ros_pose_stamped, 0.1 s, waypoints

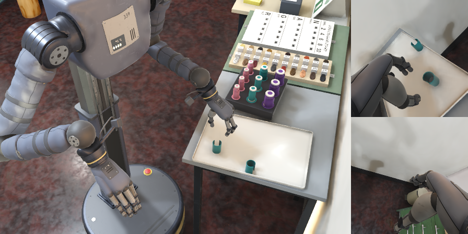R 405 -304 283, 0 0 -100, 100 0 0, 96, tips 15 -12 123, 21 106 124, 4 106 125, -13 107 122, -28 104 102. L 362 215 99, 0 0 -100, -99 -12 0, 55, tips 15 -11 124, 24 -82 125, 6 -81 125, -10 -40 66, -21 -39 59. Base. Camera 946 -647 1234, -48 50 -72, 74 67 -3
right_pose: {position: {x: 0.4048, y: -0.3043, z: 0.2831}, orientation: {x: 0.707, y: 0.707, z: 0.000, w: 0.000}}
right_gripper: {position: 0.0960}
right_thumb: {thumb_x: 0.0149, thumb_y: -0.0120, thumb_z: 0.1231}
right_index: {index_x: 0.0211, index_y: 0.1056, index_z: 0.1242}
right_middle: {middle_x: 0.0039, middle_y: 0.1063, middle_z: 0.1253}
right_ring: {ring_x: -0.0125, ring_y: 0.1067, ring_z: 0.1216}
right_little: {little_x: -0.0282, little_y: 0.1043, little_z: 0.1022}
left_pose: {position: {x: 0.3621, y: 0.2152, z: 0.0993}, orientation: {x: -0.748, y: 0.663, z: 0.000, w: 0.002}}
left_gripper: {position: 0.0549}
left_thumb: {thumb_x: 0.0147, thumb_y: -0.0115, thumb_z: 0.1240}
left_index: {index_x: 0.0241, index_y: -0.0815, index_z: 0.1252}
left_middle: {middle_x: 0.0063, middle_y: -0.0812, middle_z: 0.1249}
left_ring: {ring_x: -0.0100, ring_y: -0.0404, ring_z: 0.0661}
left_little: {little_x: -0.0215, little_y: -0.0387, little_z: 0.0595}
base: {forward: 0.0000, left: 0.0000, turn_left: 0.000}

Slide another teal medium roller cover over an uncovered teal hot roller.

right_pose: {position: {x: 0.4041, y: -0.3053, z: 0.2828}, orientation: {x: 0.707, y: 0.707, z: 0.000, w: 0.000}}
left_pose: {position: {x: 0.3733, y: 0.1867, z: 0.0922}, orientation: {x: -0.765, y: 0.643, z: 0.000, w: 0.002}}
left_gripper: {position: 0.0551}
left_thumb: {thumb_x: 0.0154, thumb_y: -0.0116, thumb_z: 0.1237}
left_index: {index_x: 0.0241, index_y: -0.0816, index_z: 0.1252}
left_middle: {middle_x: 0.0062, middle_y: -0.0818, middle_z: 0.1248}
left_ring: {ring_x: -0.0101, ring_y: -0.0396, ring_z: 0.0654}
left_little: {little_x: -0.0212, little_y: -0.0387, little_z: 0.0595}
base: {forward: -0.0008, left: 0.0000, turn_left: 0.000}
